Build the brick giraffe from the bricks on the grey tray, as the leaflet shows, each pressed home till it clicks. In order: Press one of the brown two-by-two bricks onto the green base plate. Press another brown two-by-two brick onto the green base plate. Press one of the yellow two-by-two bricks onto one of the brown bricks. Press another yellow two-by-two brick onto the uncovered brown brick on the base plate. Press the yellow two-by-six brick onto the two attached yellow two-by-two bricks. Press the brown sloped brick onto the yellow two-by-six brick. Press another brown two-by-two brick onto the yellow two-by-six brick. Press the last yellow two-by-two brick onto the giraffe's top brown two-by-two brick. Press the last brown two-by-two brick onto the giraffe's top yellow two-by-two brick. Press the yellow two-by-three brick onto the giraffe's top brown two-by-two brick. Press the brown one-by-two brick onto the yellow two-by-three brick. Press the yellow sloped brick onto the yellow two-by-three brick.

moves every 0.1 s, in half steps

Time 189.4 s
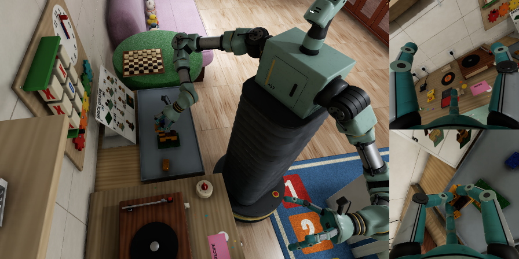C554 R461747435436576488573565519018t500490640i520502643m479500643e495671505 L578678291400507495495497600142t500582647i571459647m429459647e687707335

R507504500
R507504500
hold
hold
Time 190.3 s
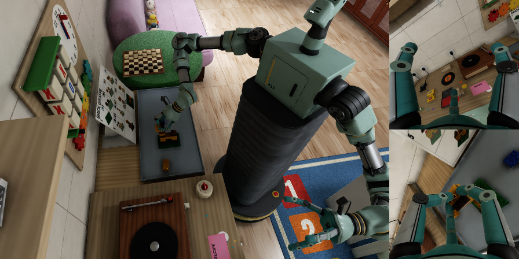C554 R461748435438578488575563520018t500490640i520502643m479500643e494670505 L578678291400507495495497600142t500582647i571459647m429459647e687707335

R504504501
R506506499
hold
hold
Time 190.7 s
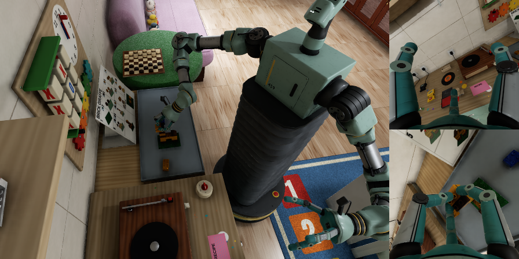C554 R461748435439578488576562520018t500490640i520502643m479500643e494670505 L579678291400507495495497600142t500582647i571459647m429459647e687707335

hold
R507512500
R510520500
R512526501
R513532502i467489477m534493478
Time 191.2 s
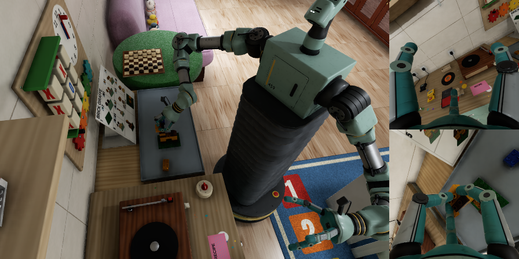C554 R461749435438578488575563520018t500490640i520501643m479500643e495671504 L579678291400507495495497600142t500582647i571459647m429459647e687707335

R516532502
R516534502t500513492i467492479m533493480
R516534504
R516534504
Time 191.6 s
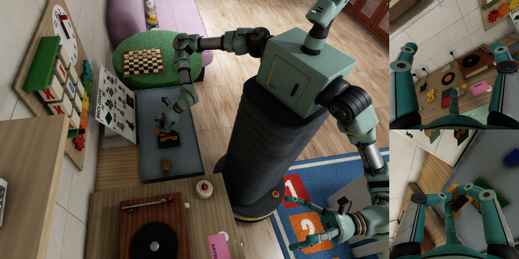C554 R461750435437577488574564520019t500488640i520500642m479499642e495672504 L579678291400507495495497600142t500582647i571459647m429459647e687707335

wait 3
R514530505
R513528507
hold
R513526507
R511518505
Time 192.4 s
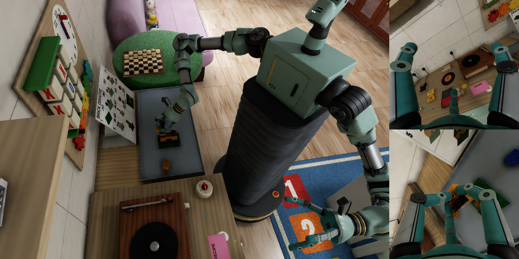C554 R462750435437577487574564520019t500488639i520499642m479498642e495672505 L579678290400507495495497600142t500582647i571459647m429459647e687707334

R508510503
R506506502
R504502501
hold
